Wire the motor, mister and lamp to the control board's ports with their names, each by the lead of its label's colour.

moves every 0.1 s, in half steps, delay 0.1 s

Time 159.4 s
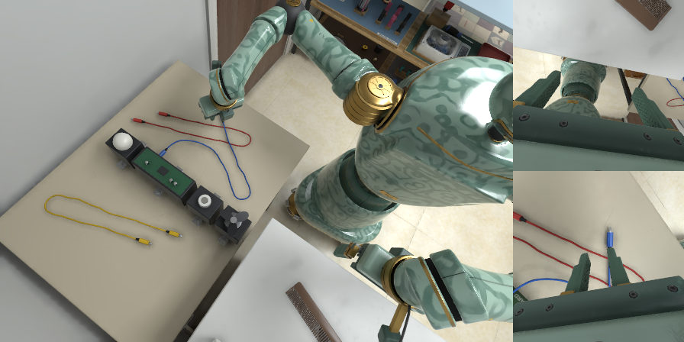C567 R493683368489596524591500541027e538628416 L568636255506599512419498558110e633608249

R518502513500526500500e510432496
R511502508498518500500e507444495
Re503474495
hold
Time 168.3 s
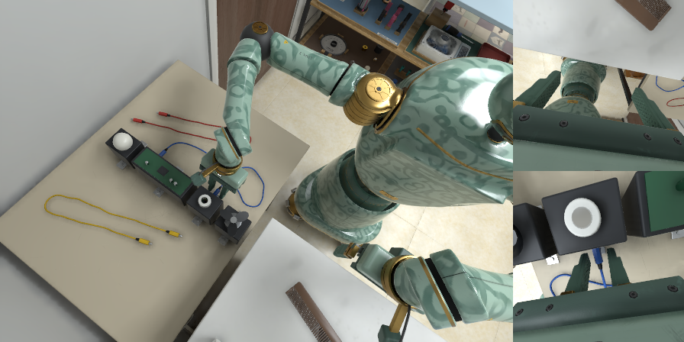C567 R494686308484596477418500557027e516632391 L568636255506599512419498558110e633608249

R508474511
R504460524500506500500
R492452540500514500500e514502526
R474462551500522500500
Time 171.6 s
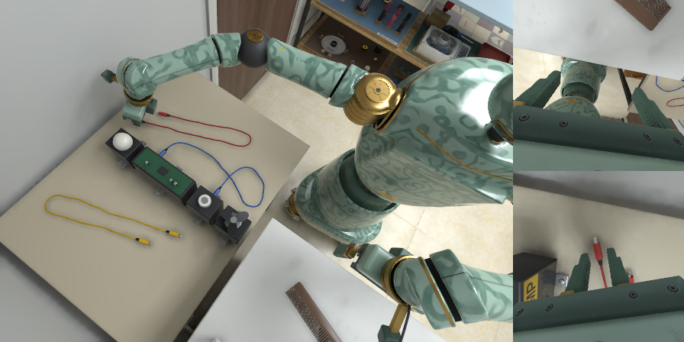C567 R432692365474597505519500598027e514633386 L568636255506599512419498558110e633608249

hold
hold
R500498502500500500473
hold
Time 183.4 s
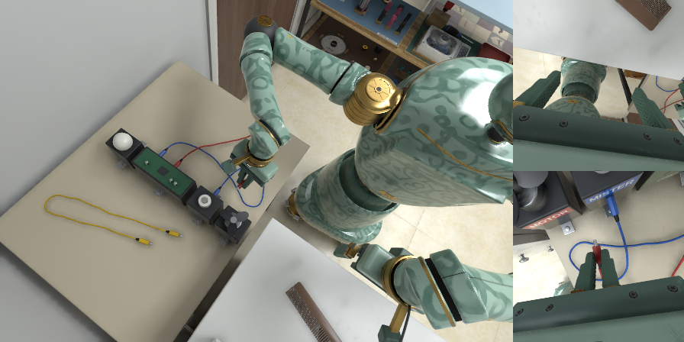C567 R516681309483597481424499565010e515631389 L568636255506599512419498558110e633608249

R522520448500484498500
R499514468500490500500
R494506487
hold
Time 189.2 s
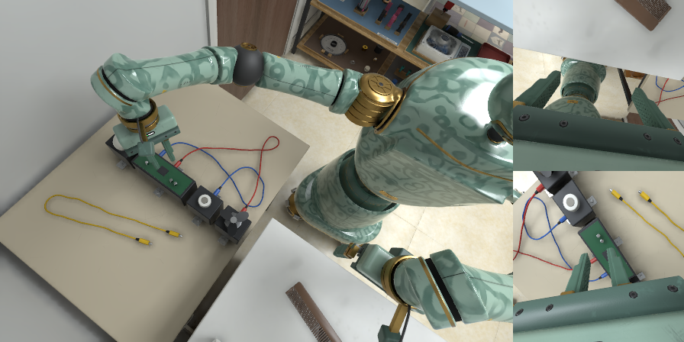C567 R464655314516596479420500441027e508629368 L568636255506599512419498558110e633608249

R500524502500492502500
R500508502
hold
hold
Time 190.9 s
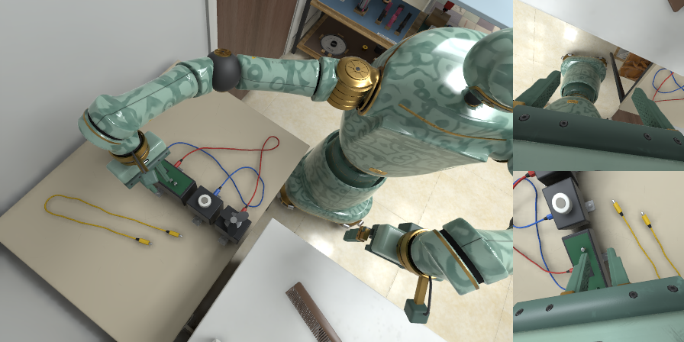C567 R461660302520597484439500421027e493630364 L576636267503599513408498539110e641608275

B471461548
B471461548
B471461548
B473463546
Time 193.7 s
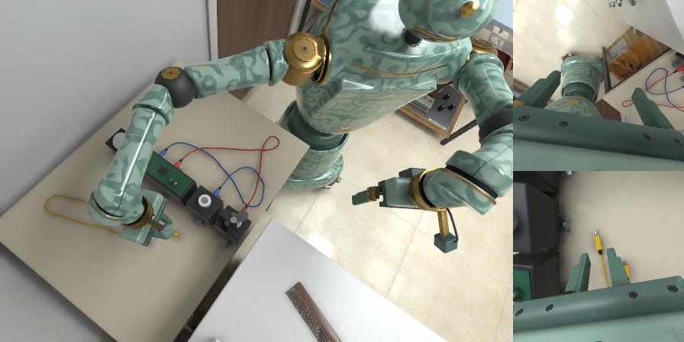C567 R463683281525597493472500404027e468636355 L584636290498599513400498503110e640608321

hold
hold
R504514499
R508528499
R510534498
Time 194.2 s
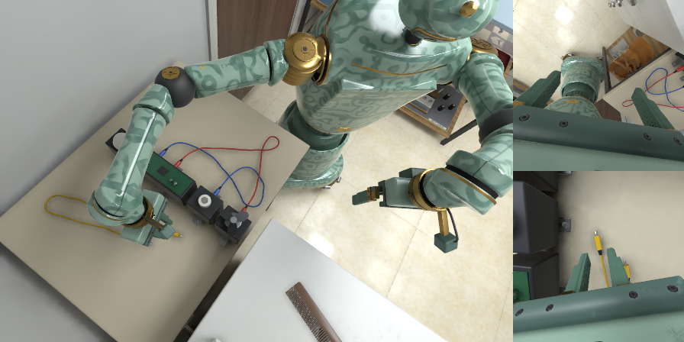C567 R464685281525597493471500404027e468636355 L584636290498599513400498503110e640608321

R508530499
R508528501
R506522501
R504512499
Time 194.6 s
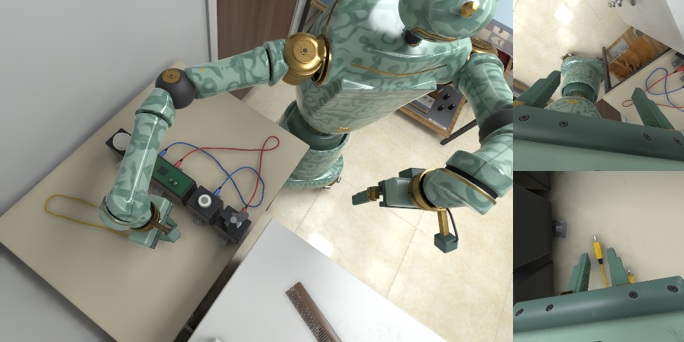C567 R466692281525597493471500404027e468638355 L584636290498599513400498503110e640608321

R502502500
hold
R500498502500500500473
hold
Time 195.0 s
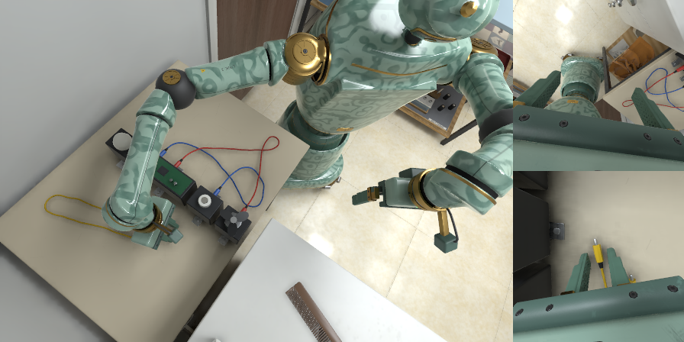C567 R466693281525597493471500404027e468638355 L584636290498599513400498503110e640608321

hold
hold
hold
hold
R500482500500506500500
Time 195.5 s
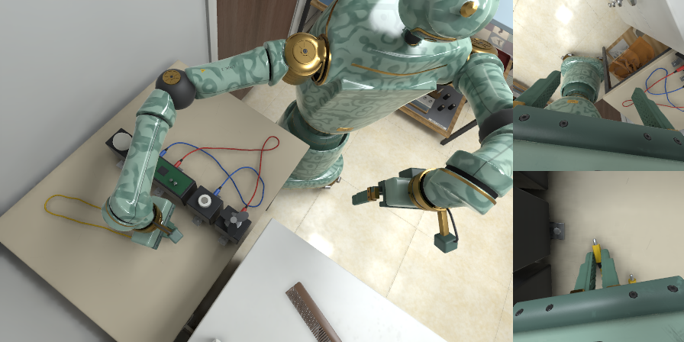C567 R466693281525597493471500404010e468638355 L584636290498599513400498503110e640608321

R500462500498514500500
R501438504498524500500
R503424508500532500500
R506426511500534500500
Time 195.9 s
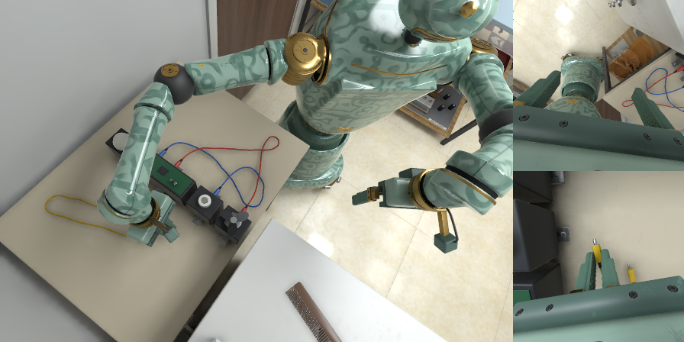C567 R466681281523597488456499410010e467635358 L584636290498599513400498503110e640608321

R506438515500532500500
R506456513500526498500
R506470511500520498500
R509470517500522500500
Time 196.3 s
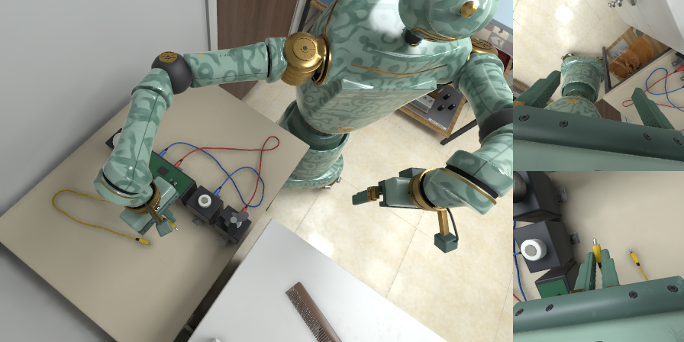C567 R468671284520597484438500421010e466632363 L584636290498599513400498503110e640608321

R512466524500528500500
R517466534500534500500
R521472541500536498500
R522482547500538498500
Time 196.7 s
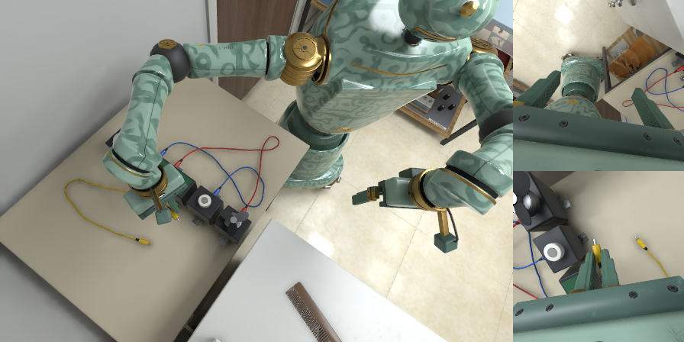C567 R471664291515597479421499439010e464630372 L584636290498599513400498503110e640608321

R524492553500538500500e495494561
R527498557500538500500
R527498557500538498500
R527500557502538498500
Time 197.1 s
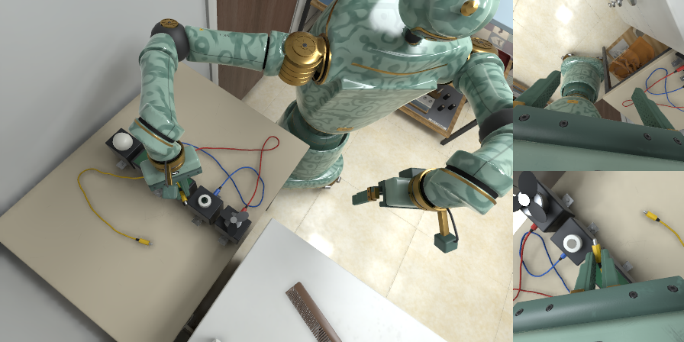C567 R476664302509596475407499464010e464628386 L584636290498599513400498503110e640608321

R525500557502538498500
R525502557500538498500
R524506553500538500500
R522514549500538500500
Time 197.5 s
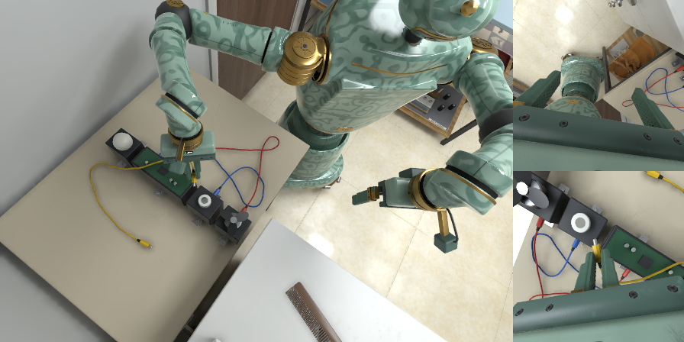C567 R482664314501596473400499493010e466625398 L584636290498599513400498503110e640608321

R519522544502538498500
R516532538500538498500e511496535
R513542532500538500500
R510550527500538500500
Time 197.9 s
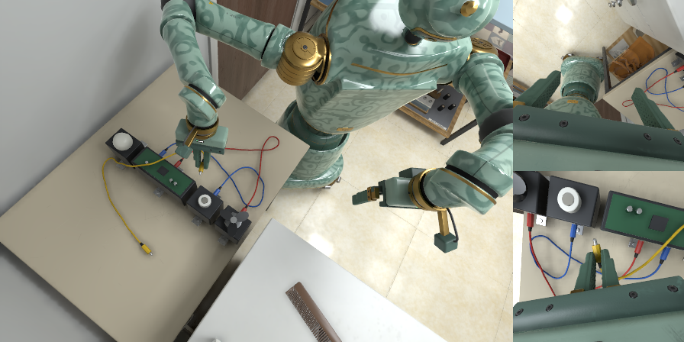C567 R486673323493597475403500525010e469623406 L584636290498599513400498503110e640608321

R508554523500538500500
R502550510500538500500
R493542497500536500500e491502483
R488530490500528500500
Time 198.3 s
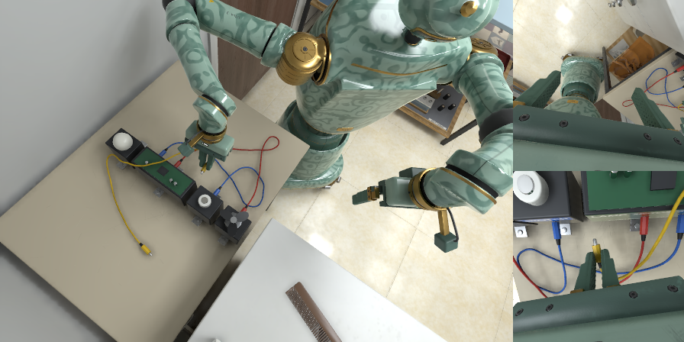C567 R486683325487597478412500548010e469622405 L584636290498599513400498503110e640608321

R488518486498520500500
R493508491
R497500496500504500500
hold
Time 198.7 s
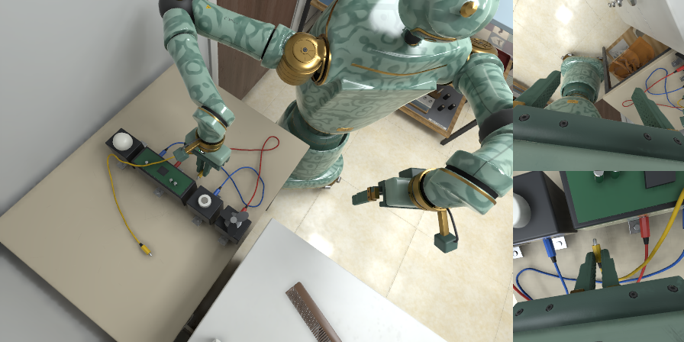C567 R484685322485597479418500557010e468622401 L584636290498599513400498503110e640608321

hold
R508498499
R515498494502500498500
hold
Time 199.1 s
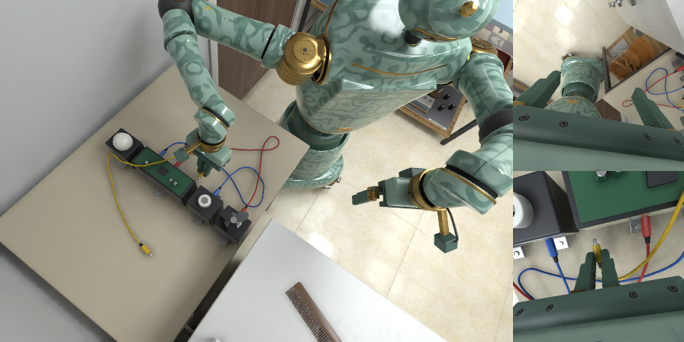C567 R485685322486597479418500557010e467622400 L584636290498599513400498503110e640608321

R504500499
hold
hold
R493498505
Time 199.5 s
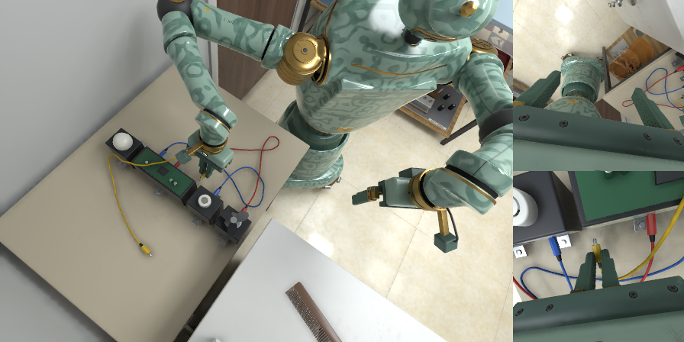C567 R486685322486597480418500557010e467622399 L584636290498599513400498503110e640608321

R483498511
R482498515
R486498512
R491498507
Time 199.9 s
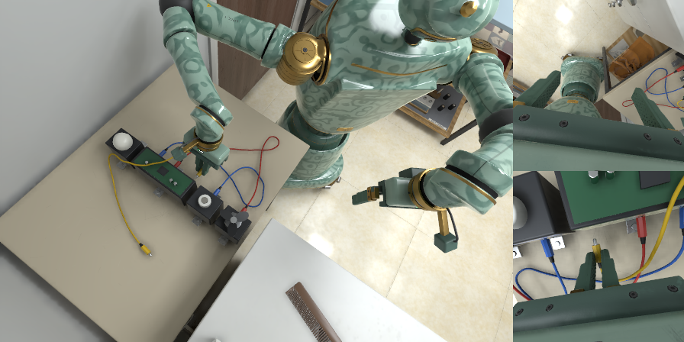C567 R483685324486597479418500557010e468621403 L584636290498599513400498503110e640608321

hold
hold
hold
R496500501
R492500499
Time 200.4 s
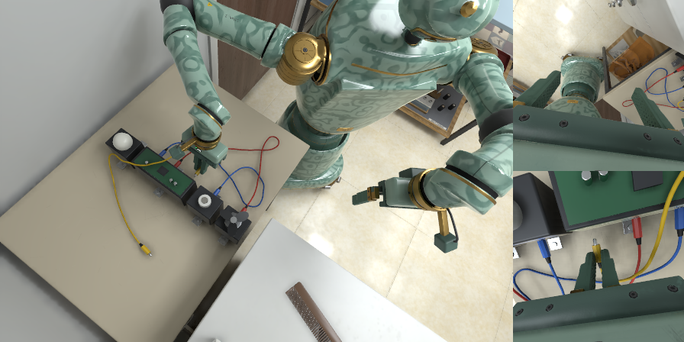C567 R482685324486597480418500557010e468621404 L584636290498599513400498503110e640608321

R490500500
R491500497498500502500
R493498495
R495498493
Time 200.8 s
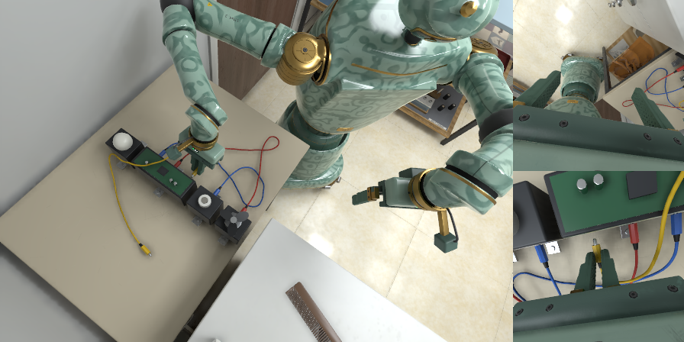C567 R480685323485597479418500557010e468621403 L584636290498599513400498503110e640608321

R493498491
R492498489e496510490
R492500489
R492500489
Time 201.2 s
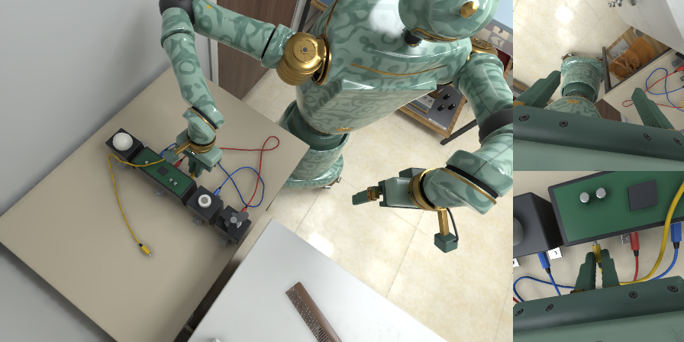C567 R478685321486597479418500557010e468623402 L584636290498599513400498503110e640608321

R490500487
R490500485
R490500485
hold
